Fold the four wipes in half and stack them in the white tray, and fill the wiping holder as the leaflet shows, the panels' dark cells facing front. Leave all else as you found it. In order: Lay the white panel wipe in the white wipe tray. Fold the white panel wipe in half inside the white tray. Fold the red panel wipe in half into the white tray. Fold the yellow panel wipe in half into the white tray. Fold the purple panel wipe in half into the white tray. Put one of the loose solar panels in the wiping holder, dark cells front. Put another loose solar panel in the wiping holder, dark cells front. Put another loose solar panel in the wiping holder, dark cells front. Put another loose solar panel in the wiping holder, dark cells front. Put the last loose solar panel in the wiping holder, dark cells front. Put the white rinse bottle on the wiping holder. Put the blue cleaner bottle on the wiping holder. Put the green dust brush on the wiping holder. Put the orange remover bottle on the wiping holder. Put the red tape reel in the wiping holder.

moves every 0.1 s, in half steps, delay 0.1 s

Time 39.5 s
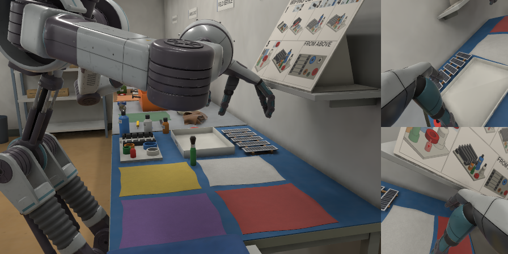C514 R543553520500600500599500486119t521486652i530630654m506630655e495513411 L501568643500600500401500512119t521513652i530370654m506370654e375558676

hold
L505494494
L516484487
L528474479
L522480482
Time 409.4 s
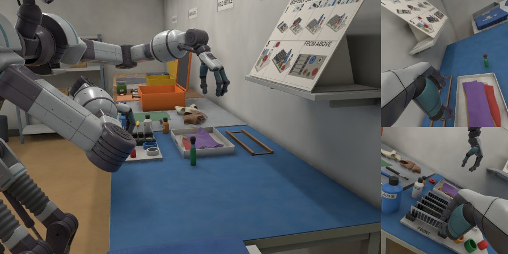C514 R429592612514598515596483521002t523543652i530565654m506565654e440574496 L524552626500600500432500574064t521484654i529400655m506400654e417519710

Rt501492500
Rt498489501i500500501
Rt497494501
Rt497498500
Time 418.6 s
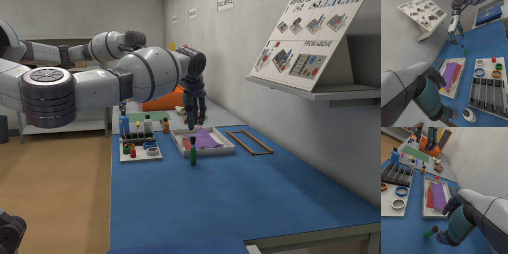C514 R503570554500600500532500595049t521523653i530593655m506593654e418528450 L457552657500600500418500557064t521484654i529400655m506400654e334519715

R512498492 B494498505
R511502493500502500500 B495498503
R509502495 B496499503
R507502495 B497499502
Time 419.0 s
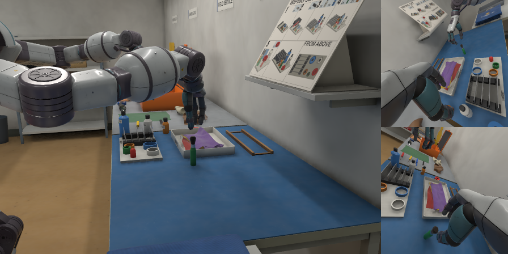C514 R503569554500600500532499595049t521523653i530593655m506593654e417528452 L452552658500600500417500556064t521484654i529400655m506400654e328519715

R504500498
hold
hold
hold
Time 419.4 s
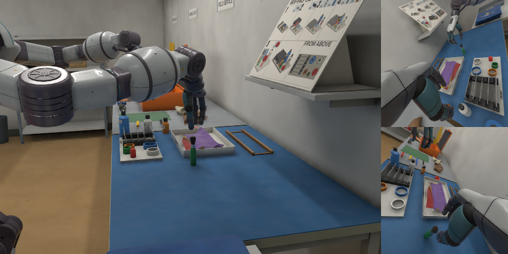C514 R503569554500600500532500595049t521523653i530593655m506593654e417528452 L451552659500600500417500555064t521484654i529400655m506400654e327519715

hold
hold
L498512499t500496500i500502500m500502500
L496526499t500493500i500505500m500506500
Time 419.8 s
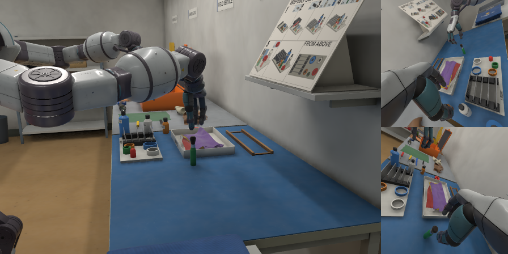C514 R503569554500600500532500595049t521523653i530593655m506593654e417528452 L451552659500600500417500555064t521484654i529400655m506400654e327519715

L496540499m500505500
L494550498t500495500i501505500m500505500
L493556499t500496500i501505500m500505500
L493556499t500499500i500502500m500501500
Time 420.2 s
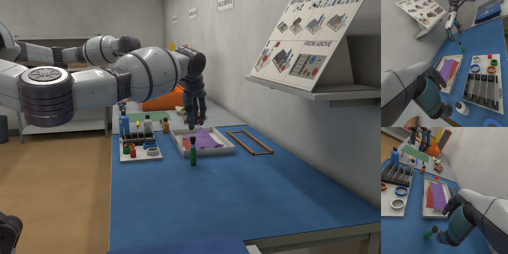C514 R503569554500600500532500595049t521523653i530593655m506593654e417528452 L450562658500600500417500556050t521477654i530406655m506406654e325521715

L494556498t500495499i500504500m500502500
L493556497t500500499i500501500m501500500
L493544499t500497500i500503500m500502500
L494532501t500501500i499500500
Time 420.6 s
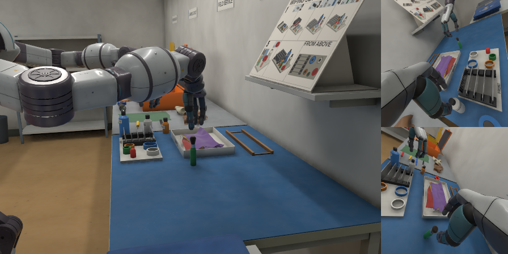C514 R503569554500600500532500595049t521523653i530593655m506593654e417528452 L449573658500600500417500556045t521474653i530410655m506408654e323523715

L497516500i499500500
Lt500501500i500499500
hold
hold
L500506500
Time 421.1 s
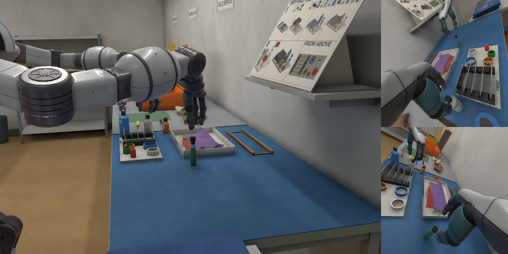C514 R503569554500600500532500595049t521523653i530593655m506593654e417528452 L448576658500600500417500555044t521474653i530410655m506410654e322523715

L500512500
L500520500
L500526500
L498528499
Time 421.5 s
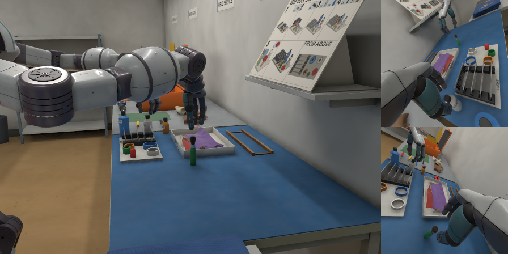C514 R503569554500600500532500595049t521523653i530593655m506593654e417528452 L448579658500600500417500555045t521474653i530410655m506410654e322524715

L498528499
L498522499
L500516500502500501500
L500508500
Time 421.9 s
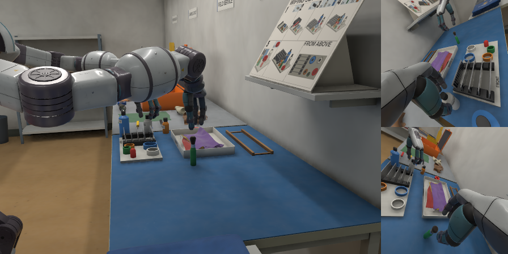C514 R503569554500600500532500595049t521523653i530593655m506593654e417528452 L448585658500600500417500555045t521474653i530410655m506410654e322526715

hold
hold
hold
Lt500497500i500504500m500503500
Lt500495500i500506500m500505500
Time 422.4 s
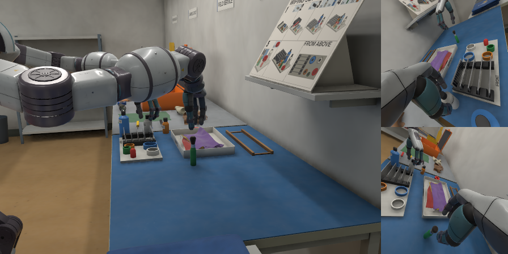C514 R503569554500600500532500595049t521523653i530593655m506593654e417528452 L448585658500600501417499555043t521474653i530411655m506410654e322526715

Lm500505500
Lt500496500i500506500m500505500
Lt500497500i500506500m500505500
Lt500497500i500506500m500505500
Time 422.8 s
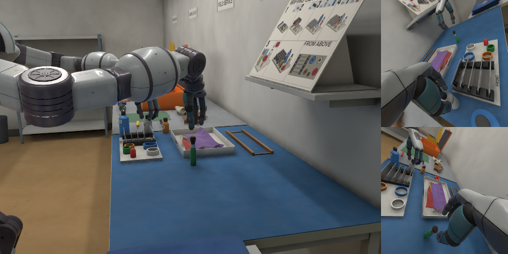C514 R503569554500600500532500595049t521523653i530593655m506593654e417528452 L448585658500600501417499555032t522469653i530417655m506416654e322526715

Lt500496500i500506500m500505500
Lt500496500i500506500m500505500
Lt500496500i500506500m500505500
Lt500496500i500506500m500505500
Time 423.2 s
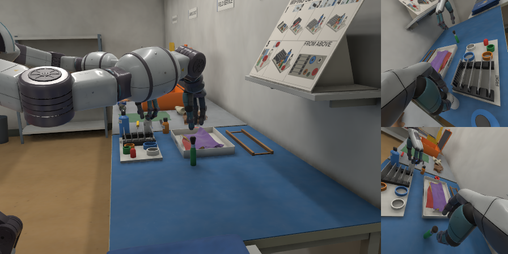C514 R503569554500600500532500595049t521523653i530593655m506593654e417528452 L448585658500600501417499555019t522464653i530426655m506423655e322526715

Lt500496500i500506500m500499500
Lt499496500i500507500m500498500
Lt500498500i500503499m500502500
Lt500493498i500505497m500505499
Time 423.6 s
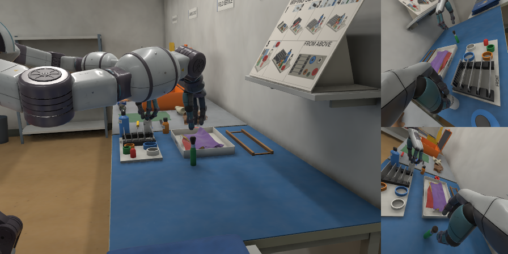C514 R503569554500600500532500595049t521523653i530593655m506593654e417528452 L448585658500600501417499555012t521461653i530432655m506424655e322526715

Lt501490497i500505497m500506498
hold
Lt500491497i500504499m501508497
hold
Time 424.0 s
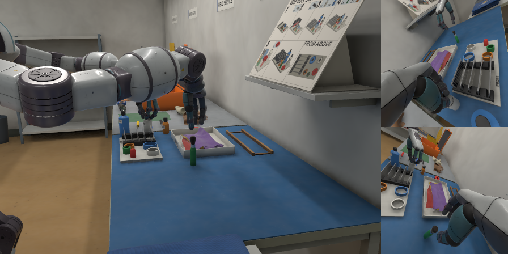C514 R503569554500600500532500595049t521523653i530593655m506593654e417528452 L448585658500600501417500555007t522458652i530436653m505424655e322526715

hold
Lt500496499i500501500m500504499
Lt500499500i500499500m499500500
Lt500501500m500499500
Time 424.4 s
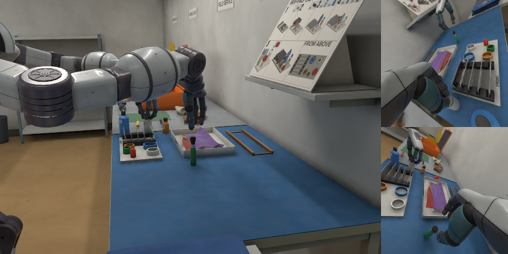C514 R503569554500600500532500595049t521523653i530593655m506593654e417528452 L448585658500600501417500555008t522458652i530437653m505424655e322526715

Li500498500m500499500
Lt500501500i500498500m500499500
Lt500501500i500497500m500498500
Lt500505500i500494500m500495499
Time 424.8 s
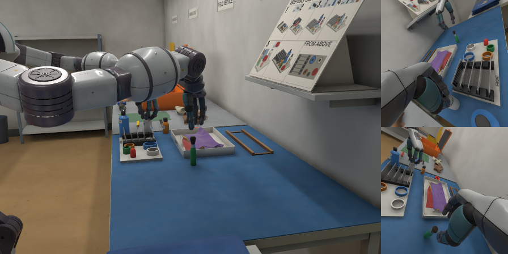C514 R503569554500600500532500595049t521523653i530593655m506593654e417528452 L448585658500600501417499555010t522459652i530435653m505423655e322526715

Lt500508500i500487501m500494499
Lt500506501i500487502m500497500
Li500490501
Li500495501
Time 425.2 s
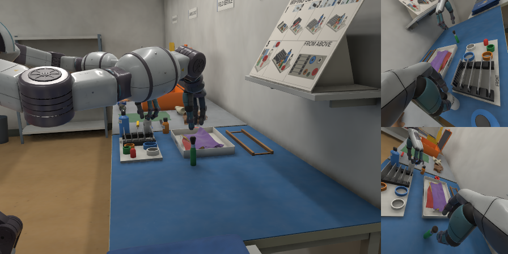C514 R503569554500600500532500595049t521523653i530593655m506593654e417528452 L448585658500600501417499555027t522466653i530421654m505417655e322526715

hold
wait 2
Lt500495500i500504500m500504500
Lt500494500i500506500m500506500
Lt499494500i500506500m500506500
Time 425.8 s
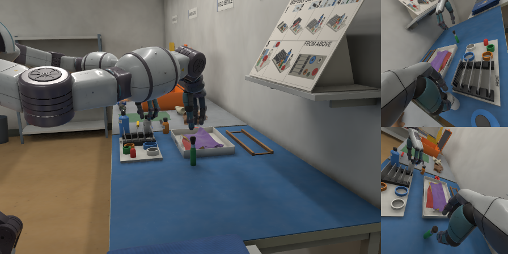C514 R503569554500600500532500595049t521523653i530593655m506593654e417528452 L448585658500600501417499555024t522464653i530420655m505420655e322526715

Lt499495500i500506500m500506500
Lt500498500i500502500m500501500
Lt500495499i500504499m501502499
Lt501494498i500504498m501503498
Lt501492497i500505498m500505498
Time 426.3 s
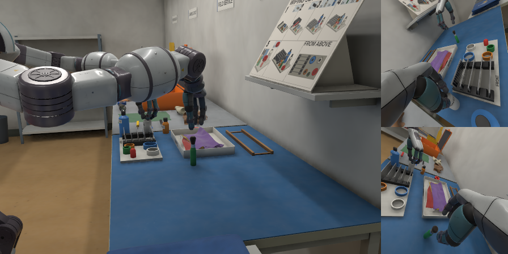C514 R503569554500600500532500595049t521523653i530593655m506593654e417528452 L448585658500600501417499555014t521459653i530427655m506424655e322526715

Lt500491498i500505499
Lt500490498
Lt500490497i499505498m501505498
Lt501489497i499506498m501506498
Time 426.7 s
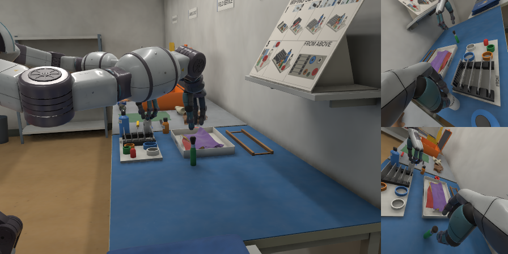C514 R503569554500600500532500595049t521523653i530593655m506593654e417528452 L448585658500600501417500555012t521458653i530428654m505425655e322526715

Lt501490497i499505498
L500498500
L500494500
L500486500
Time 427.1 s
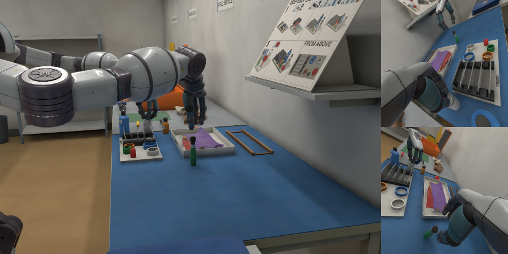C514 R503569554500600500532500595049t521523653i530593655m506593654e417528452 L448585658500600501417500555011t521458653i530428654m506425655e322526715

L500480500m500505498
L500476500e500486503
L500474500
L500476500i500506498
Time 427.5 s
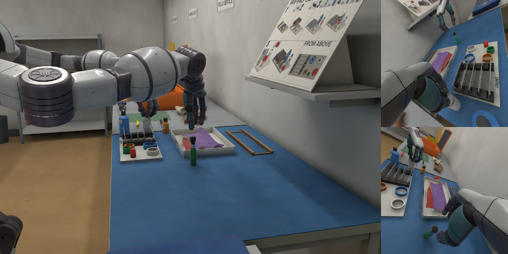C514 R503569554500600500532500595049t521523653i530593655m506593654e417528452 L448581658500600501417499555011t522458653i529428654m505426655e322524715

L500482500t501488497i500507498
L500490500t501487496i500508498m501506498
hold
Lt500489497i500507498
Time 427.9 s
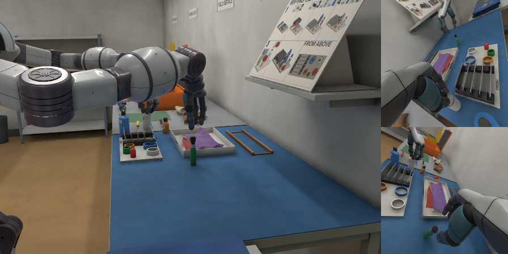C514 R503569554500600500532500595049t521523653i530593655m506593654e417528452 L448578657500600501417499555010t522457653i530428654m505425655e322523715

Lt500490497i500506498m500505498
Lt500492498i499505498
L500494500t500493498i499503498m500504498
L503486500t500494498i499502499
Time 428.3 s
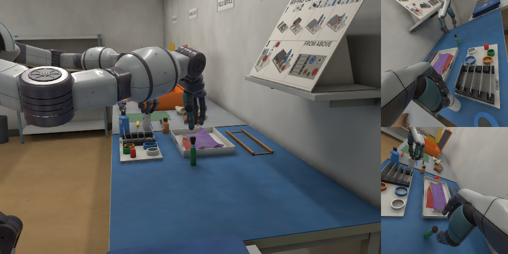C514 R503569554500600500532500595049t521523653i530593655m506593654e417528452 L448578657500600501417499555010t521458653i530429654m505425655e322523715

L504474498498500499500
L505464497500500497500t500492498i500505499m501505498
L505456494t500489497i500507498m501506498
L505454494t500488497
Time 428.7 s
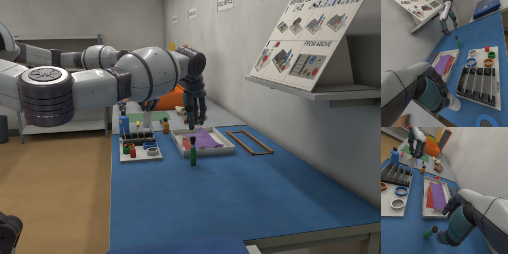C514 R503569554500600500532500595049t521523653i530593655m506593654e417528452 L449572657501600500417500555011t521458653i530428654m505425655e323522715

L506458489500500497500t500489497
L508466483t500490497i500505498
L509474476501500496500t500492498i500504499m501505498
L511482468499500494500t500493498i499503499m501504498
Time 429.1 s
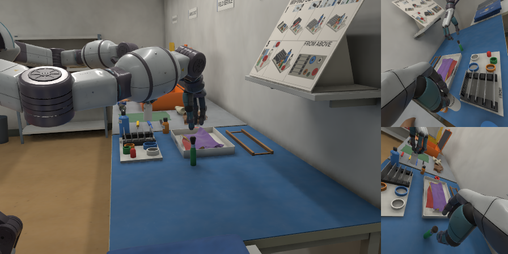C514 R503569554500600500532500595049t521523653i530593655m506593654e417528452 L450565655502600500417502555010t521457653i530429654m505425655e325522715

L510488459499500494500t500494498i499503499
L509492451499500494500m500504498
L509496441t500494498i500502499
L511500432t500492498i500503499m500505498e536516488
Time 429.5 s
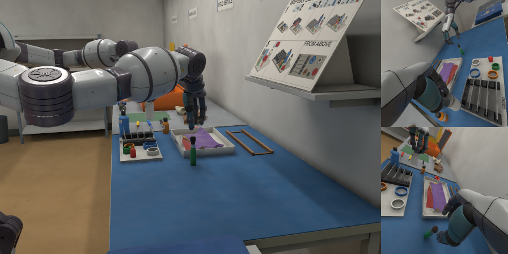C514 R503569554500600500532500595049t521523653i530593655m506593654e417528452 L452562645506600500417505555011t521458653i530429654m506425655e330525713

L511500429t500490497i500505498
L511500426t501488497i500506498m501506498
L511502426
L511502426i499506498m501507497
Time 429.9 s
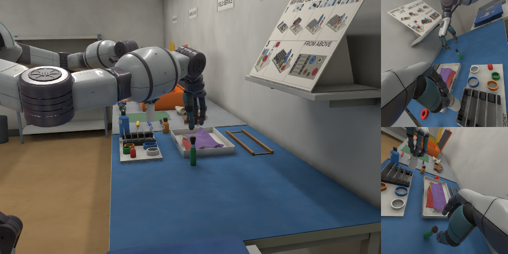C514 R503569554500600500532500595049t521523653i530593655m506593654e417528452 L455562632506600500417505555010t521457653i530429654m505425655e337528710

L509502428t500490497
L511500426t500491497i499505498m500506497
L512500428t500492498i500504499m500505498
L512500428m500506498e551518469
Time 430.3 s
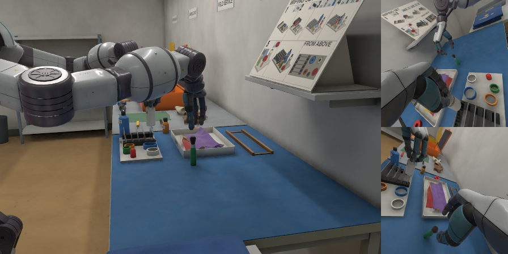C514 R503569554500600500532500595049t521523653i530593655m506593654e417528452 L457562614506600500417505555010t522458653i530429654m505425655e351535702

L511502426e552516467
L511500426
L510502431t500493498i499503499m501504498
L508506437t500494498i499502499
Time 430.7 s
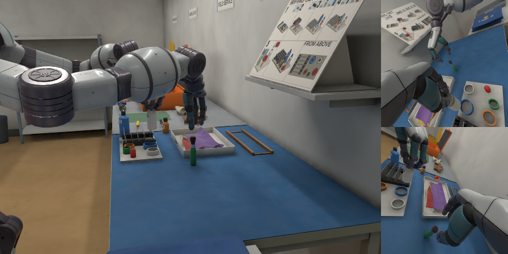C514 R503569554500600500532500595049t521523653i530593655m506593654e417528452 L460562599506600500417505555010t522458653i530429654m505426655e362539695

L505512443t500495498
L503516448i500502499
L501518452t500493498i500503499m500505498
L501518454t500488497i500506498m500506497
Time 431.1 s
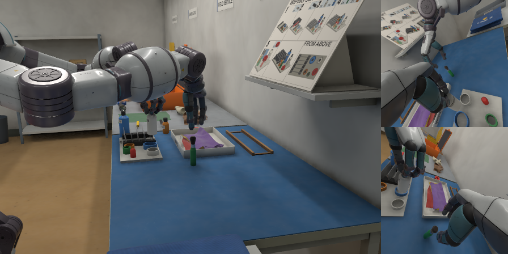C514 R503569554500600500532500595049t521523653i530593655m506593654e417528452 L461565588506600500417505555011t521458653i530428654m506425655e367543690

L500518462t501485496i500508498m501507497
L500520469
L499520479t500487496i499507498
L500522490t500489497i499505498m500506498e501504496
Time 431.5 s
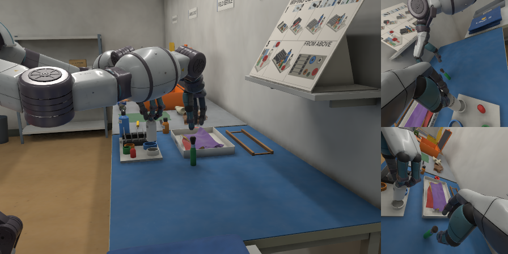C514 R503569554500600500532500595049t521523653i530593655m506593654e417528452 L461570579506600500417505555010t522457653i531429654m506425655e371547684

L500522497t500491497i499504498
L500520500t500493498i500503499m500505498
L498518499t499494498i500503499
L501514498
